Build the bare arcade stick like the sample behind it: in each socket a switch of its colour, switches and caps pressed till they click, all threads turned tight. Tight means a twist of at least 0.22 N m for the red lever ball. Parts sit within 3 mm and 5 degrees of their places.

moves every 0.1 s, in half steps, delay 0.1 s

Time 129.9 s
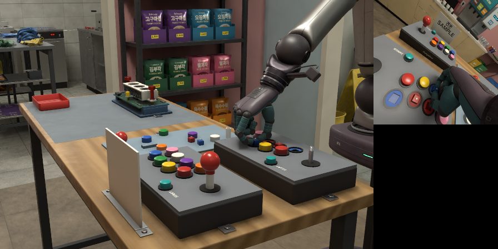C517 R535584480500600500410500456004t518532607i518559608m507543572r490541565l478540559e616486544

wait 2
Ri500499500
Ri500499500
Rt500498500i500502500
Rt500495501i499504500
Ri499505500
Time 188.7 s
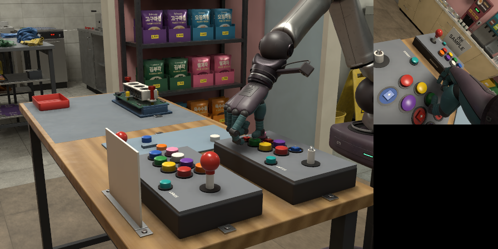C517 R531582475500600500427500432019t515524604i517572608m506543574r490541566l479539560e600491557

hold
Rt503496504
Rt503496505
Rt503495505
R495520503t503488506i500505500
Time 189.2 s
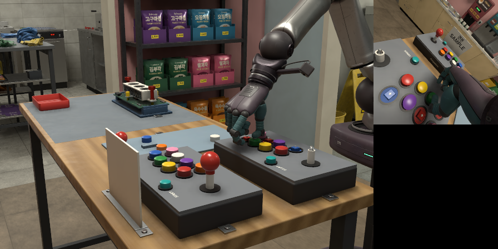C517 R532582475500600501427501432019t515524604i517572608m506543574r490541566l479539560e600492557

R491490507t503486506
R469476520t502486506
R437476541t501487503
R407484557t499492501i499500500
R390500565t498504498
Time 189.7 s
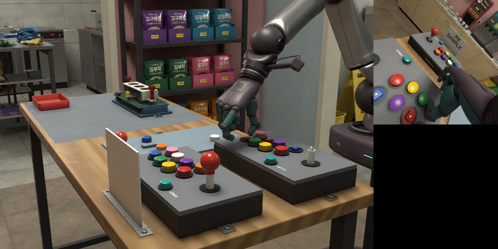C517 R523579480500600501427501432037t518508610i516577608m506543574r490541566l479539560e597494560

R383514568t498507497
R383522568t499507498e421558543
R383526568t500503499
R386530564
R392534561
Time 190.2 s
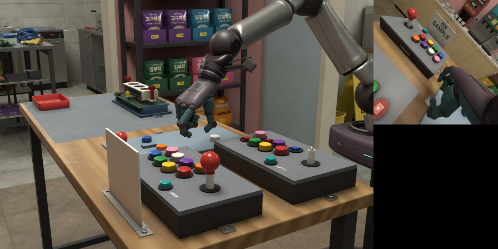C517 R498583493500600500427500432029t516516607i516577608m506543574r490541566l479539560e581505569

R401534556
R416534548
R434532537
R456526526
hold
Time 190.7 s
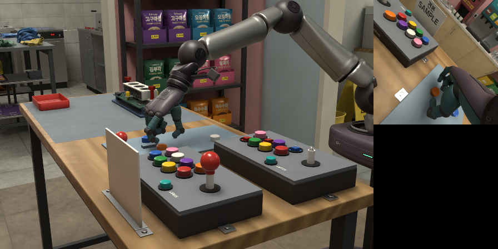C517 R481590503500600500427500431029t516516607i516577608m506543574r490541566l479539560e571517572

hold
R500500502
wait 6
R502498498
hold
hold
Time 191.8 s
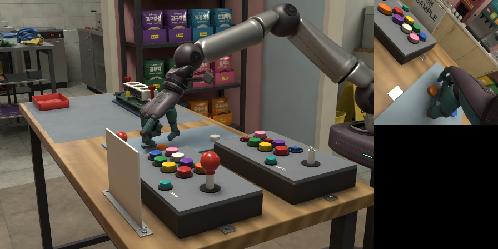C517 R480591503500600500427500432029t516516607i516577608m506543574r490541566l479539560e570517572

hold
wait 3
R502512500t501511499i501489500
R500522500
R500526500t500506500i500499500
R500520502t500500499i500500499m500500499r500500499l500500499
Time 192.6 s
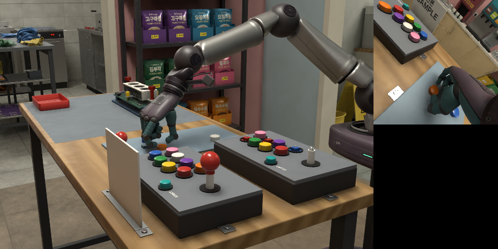C517 R480593503500600500427500432016t517525607i517569608m506543574r490541566l479539560e569518572

R502512502t500497500i500498500m500500501r500499500l500501500
Rt501500500m500500501
Rt500503500
Rt500501500m500500499
Rt500503499i501496499m500500498r500501499l500500499
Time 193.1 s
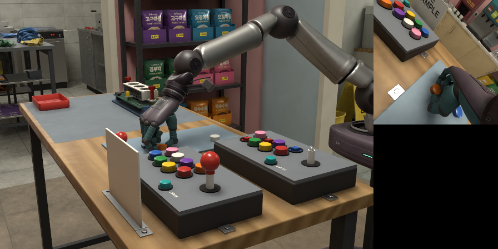C517 R480595503500600500427500432015t517526606i517567608m506543575r490540566l479540560e569519572

Rt500500499i500499500m500500499r500501500l500499500
R502494500t500502500m500500501
R502488500i500498499m500500501
R511474495500498500500t501504499i501495498m500500498r500500498l500500498
R530460488500494500500t500504498i501494497m500500497r500500497l501500497
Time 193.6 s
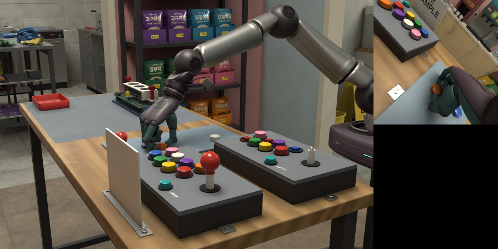C517 R480594503500600500427500431012t517527606i518565607m506543574r490541566l479539559e569518572

R558450476500490500500t500503499i500496499m500500497
R584446462500488500500m500500497r500500497l501501497
R606450453500486500500t500501500i500497500m500500497r500500497
R614454450500484500500i500498500m500500497e558448504
R621458449500484500500m500500499r499501499l500500499e558452504
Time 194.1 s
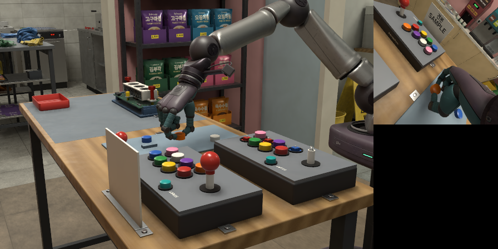C517 R497584496499600500433500426012t517528606i517565608m506543568r491541561l479540555e579508572

R621462447500484498500t499500500m500500501r499500501l500500501e557454500
R623468445500484498500m500500502
R623472445500484498500m500500502r500500502l500500502
R625478445500484500500i500498499m500500502r500500502
R625484445500484500500t500500499m500500502
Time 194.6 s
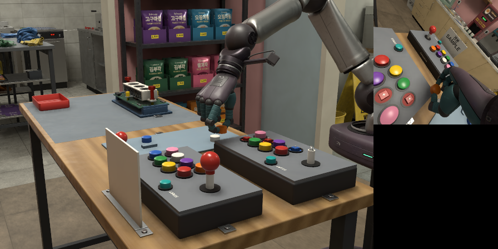C517 R521577484500600500442500418012t517527607i517565608m506543570r490541563l479540557e592498571

R627490446500484500500i500499499l500500501
R625498447498484498500m500500501r500500501
R621504449500484498500m500500501
R610508453500484498500r500500501
R593512461500484500500l501500501
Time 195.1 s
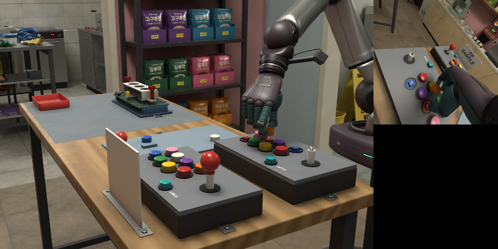C517 R546577473500600500452500412013t517527606i517566608m506543572r490541564l478540558e602492567

R571520470498484500500
R547522481498488500500
hold
R510508497500496500500
hold
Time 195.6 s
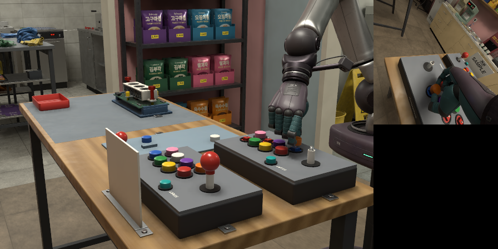C517 R556580469500600500459500409013t517527606i517566608m506543572r490541565l479540559e603491565

hold
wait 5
R499498504
hold
hold
hold
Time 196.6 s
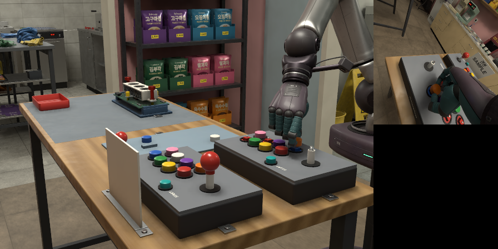C517 R556581469500600500459500409013t517527606i517566608m506543572r490541565l479540559e603492566

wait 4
R502506502
R504514503
R504518501
R502518500
R502512502
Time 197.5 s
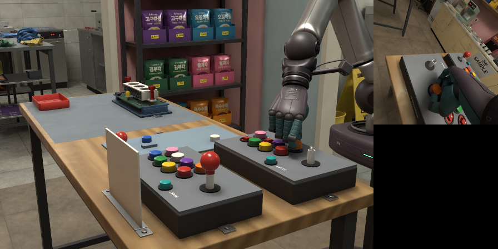C517 R556583469500600500459500409013t517527606i517566608m506543572r490541565l479540559e602492565

hold
R502502502
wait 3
Ri500499500
Rt500499500i500501500
Rt500496501i500504500
Rt499494502i499505500
Rt499496500
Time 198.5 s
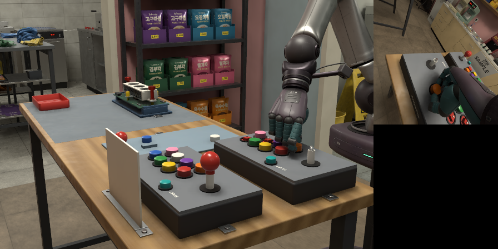C517 R556584469500600500459500409016t517524607i517568608m506543572r490541565l479540559e601492565

Rt500499499i500503500m500500501r500500501
Ri500502500l500500501
Rm500500501
Rm500500501
R500494502
R500480500
R499466496l500499500e503500507
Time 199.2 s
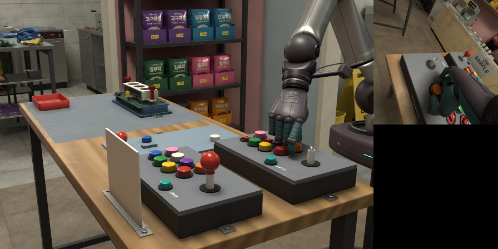C517 R556583469500600500459500409021t517522606i517572608m506543574r490541566l479540559e602492565

R493468481
R486478468
R488494468
R493506479
R497518492
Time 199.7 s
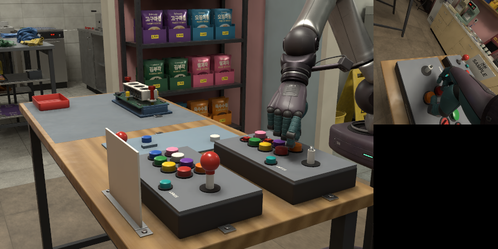C517 R554580464500600500459500409021t517522606i517572608m506543574r490541566l478539559e599493562

R500526498
R502532502
R504540503t500499502
R502538502
hold
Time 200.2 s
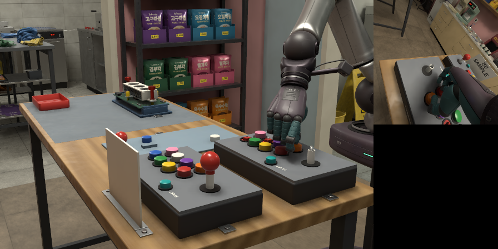C517 R554582464500600500459500409019t516524604i517572608m506543574r490541566l478539559e598493561

hold
Rt502497504
hold
R500536500t502496505
R497520504498502500500t501489506i499505500
R495490509498504500500t500487506
R479472533498512500500t500487506
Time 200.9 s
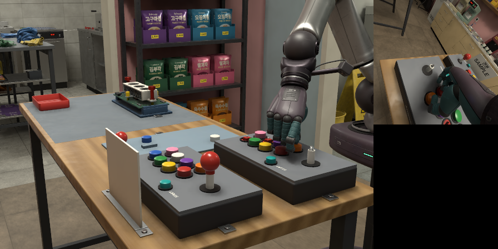C517 R554582463500600501458501409022t516522605i516575608m506543574r490541566l478539559e598493561

R460470569496524501500t499487504
R441472599496536501500t500496500
R431480611498542502500t500504498
R427488617500544502500t500506497
R427496617500544500500e542490518
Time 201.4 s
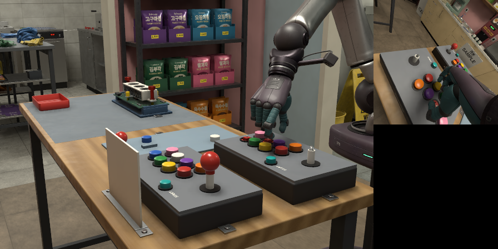C517 R544577479500600500441500419032t516513609i516577608m506543574r490541566l478539559e609489566

R427508617500544500500e529494512
R427522615500544500500e515498506
R429534613500544500500t500501500e504498499
R429542611500544500500e493500495
R434544606502544502500e487502490
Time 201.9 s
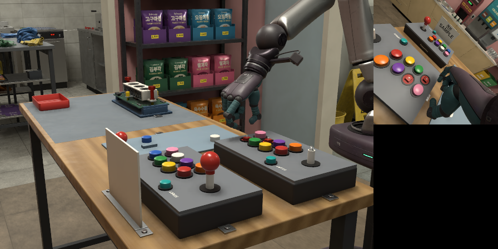C517 R528580503501600500419500442029t516516607i516577608m506543574r490541566l478539559e612489568

R440544596502544502500e484502482
R450540582502544502500
R460538565500544500500
R473528545500538500500
R486516526
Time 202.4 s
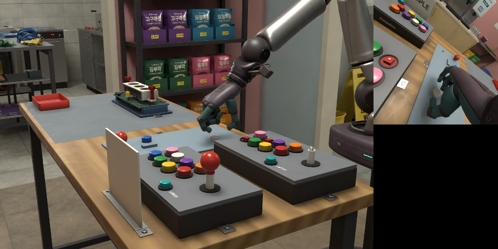C517 R517589520501600500405500470028t516517607i516577608m506543574r490541566l478539559e609489563

hold
hold
hold
hold
hold
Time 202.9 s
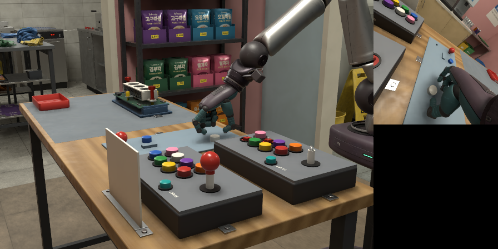C517 R516591522500600500403500477028t516517607i516577608m506543574r490541566l478539559e609489561

R502498500
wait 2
R500510500t500506499i501489500
R500522500
R500526500i501495500
R502520502i500498500
R502512502i500499500
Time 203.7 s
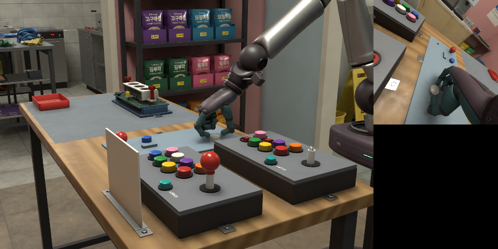C517 R515594522500600500403500477018t516523606i517568608m506543574r490541566l478539559e606490560

Rt500499501
Rt501500500i501497499
Rt501504500i500499500
Rt500502499i500498499
Rt500504499i500497499m500500498r500500498l501501498
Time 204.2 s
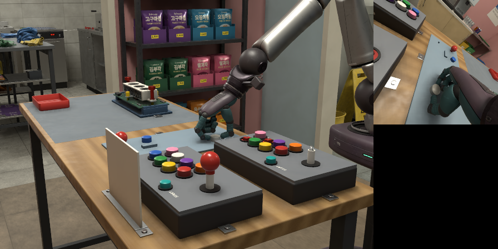C517 R516595522500600500403500477015t517525606i518566608m506543574r490541566l478539559e606490560

Rt500501500i500499500m500501500r500500501l501500500
R502494500t500503499i500497499m500500499r500500499l500500499
R502488500t501504499i501495498m500500497r500500497l500500498
R507474493500504502500r500500497l501500497
R519456481500508500500i501496499m500500497r500500497l501501497
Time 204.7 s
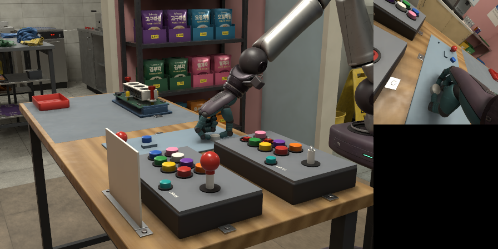C517 R516594522500600500403500477012t517527606i518565607m506543571r490540563l479539557e607489560

R537444457500514500500t500501499m500500497r500500497
R554438433500520500500t499500500i500497500m500500497l500501498
R567438417500522500500i500497499r500501499
R572442407500524500500t499500500i500498499m500500501r500501501l500500501
R577448404500524500500m500500502
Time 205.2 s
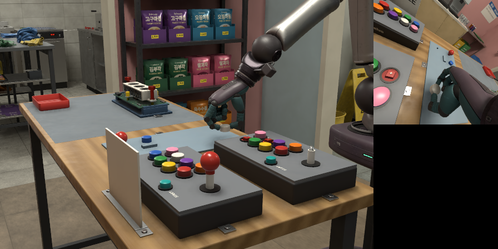C517 R524583511500600500401500488012t517527606i517565608m506543567r490541560l479540554e620485552

R577458402500526500500m500500503r500500502l500499502
R576472406500526500500t500500499m500500503r500499502
R569488411500526500500l500500502
R559506426500524500500i500499500m500500502r500500502
R545522444500522500500
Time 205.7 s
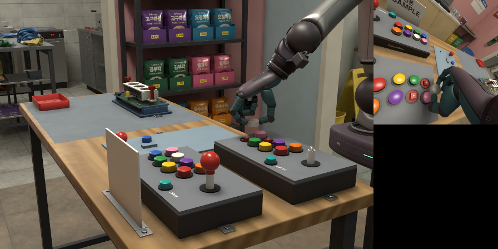C517 R539577491500600500400500506013t517526606i517565608m506543571r490540563l478540557e622485548

R529524464500518500500t500500501e464506485
R517518482
hold
Rl501499501
Rt500500499m500500501
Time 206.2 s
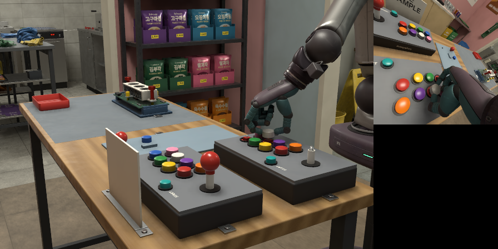C517 R544580485500600500401500516013t517526607i517565608m506543572r490541564l478540558e618486546

hold
hold
hold
R502506502r500500501
R502516502
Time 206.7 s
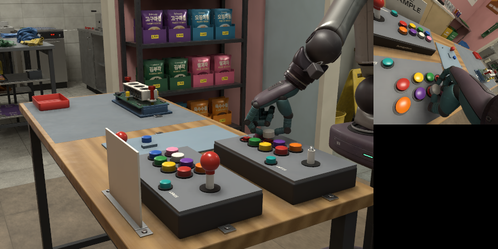C517 R544580485500600500401500516014t517526606i517565608m506543573r490541564l479539559e618486546

R501522504
R502520502
R502514502
hold
hold
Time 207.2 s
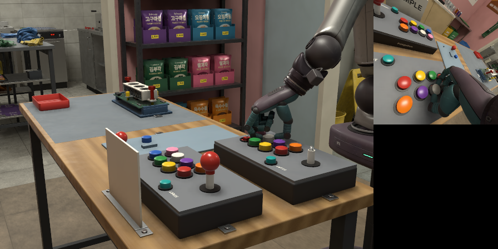C517 R544584485500600500401500516013t517526606i517565608m506543573r490541565l479539559e616486545

Rt500501500i500498499r500500499
Rm500500499l500501499
Rr500500498
Ri500499500r500500499l500500499
Rt500499500i500500501m500500501r500500501l500499501
Rt500497500i500502500
Rt499495500i499505500
Rt499495500i499505500
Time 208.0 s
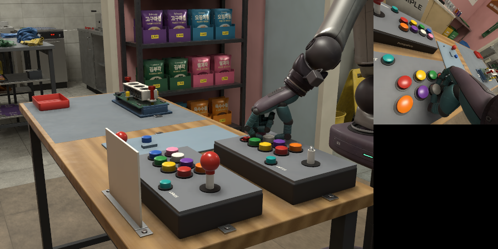C517 R544584485500600500401500516017t517523606i517566607m506543573r490541565l479539559e616486545

Rt500499500
Ri499504500
Rm500500501r500500501
hold
R500496502
R499486504
R497472504l500500501
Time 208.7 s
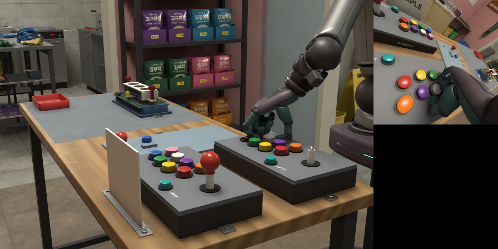C517 R544584485500600500401500516021t517522606i517572607m506543574r490541566l479539559e616486545

R487466504
R471472504
R465486503
R471500504
R485512504
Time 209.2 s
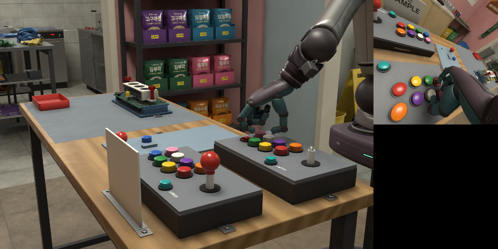C517 R540580485500600500401500516021t517522606i517572607m506543574r490541566l478539560e615486546

R495522503
R502530502
R504538503
R502540502t500499502
R501538504t501498503
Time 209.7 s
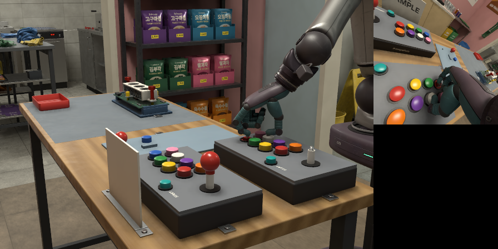C517 R539582485500600499401500516019t516524604i517572607m506543574r490541566l478539560e613487545

Rt501496504
R497536506t502495504
R497536506t502494505
Rt503494505
R497532506t503488506i500505500
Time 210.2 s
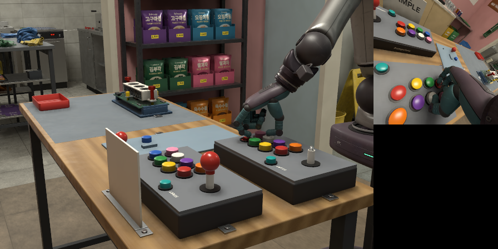C517 R539582485501600499401501515018t515524603i517572607m506543574r490541566l478539560e613487545

R495506509t502486506
R486480514502500502500t502485506
R458476528502496502500t501486504
R425478544501492504500i499500500
R399488558501490504500t500500499
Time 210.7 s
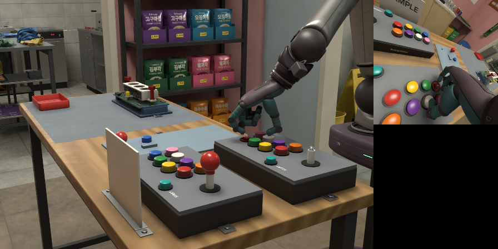C517 R535580487501600500401501515036t517509610i517577607m506543574r490541566l478539560e613487546

R388500565500490502500t499507497
R384508564500488502500t499508497e438520521
R383514566500488502500e432524524
R383518566500488502500e427530528
R386518564500490502500e425534528
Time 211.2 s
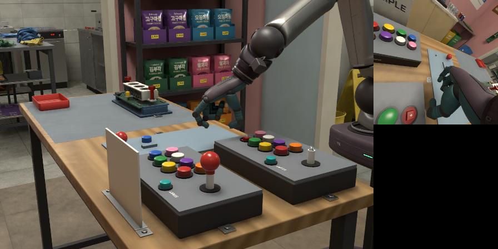C517 R511580500501600500400501507029t516516607i516577607m506543574r490541566l478539560e601491550

R386520564500490502500
R386522562500490502500
R386524562500490502500
R388524561500488502500
R397524558500488502500
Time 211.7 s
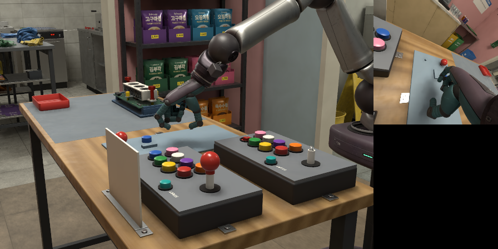C517 R487585512500600500400500499029t516517607i516577607m506543574r490541566l478539560e585501557

R410526552500490502500
R427524542498490500500
R445522532500490500500
R467516521
R484508510500496502500
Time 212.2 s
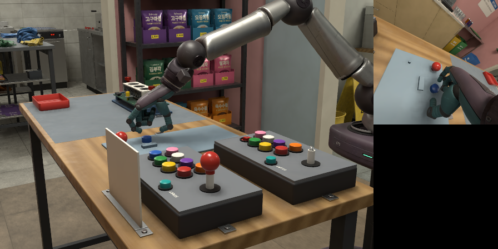C517 R471590522501600500400501491029t516517607i516577607m506543574r490541566l478539560e574511563

hold
hold
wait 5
R502498498
hold
hold
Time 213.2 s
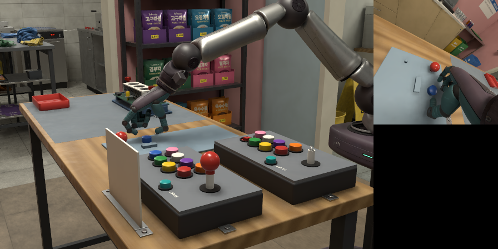C517 R469591522500600500400500490029t516517607i516577607m506543574r490541566l478539560e574511563

hold
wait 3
R502510500t501511500i501489500
R500522502t500502500i500498500l500501499
R500526502t500502500i500497500l501500500
R500520500t500500499i500495500
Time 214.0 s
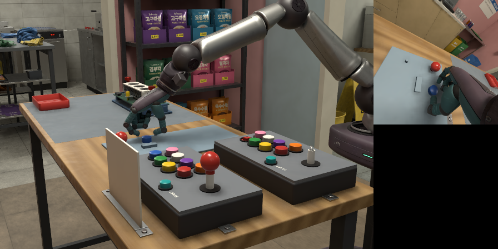C517 R469593522500600500400500490021t516521607i517572608m506543574r490541566l478539559e573512563

R502510500i501495500
Rt501502500i501495500
Rt501504500
Ri500499500
Rt501504500
